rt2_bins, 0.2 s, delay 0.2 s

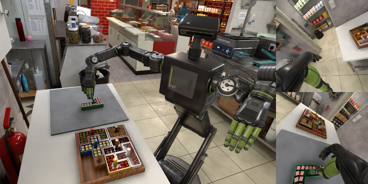R 372 -451 109, 0 1 -100, 73 68 1, 29, tips 15 25 124, 24 69 125, 6 69 125, -10 41 66, -21 40 59. L 343 361 305, 0 0 -100, -100 0 0, 96, tips 15 12 123, 21 -106 124, 4 -106 125, -13 -107 122, -28 -104 102. Base. Camera 909 440 684, -65 -60 -46, -70 71 7

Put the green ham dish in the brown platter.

0 126 126 128 129 128 131 178 128 128 128 128 128 128 128 128 128 128 128 128 128 128 128 128 128 128 128 128 128 0 128 128 128 128 128 128 128 128 128 128 128 128 128 128 128 128 128 128
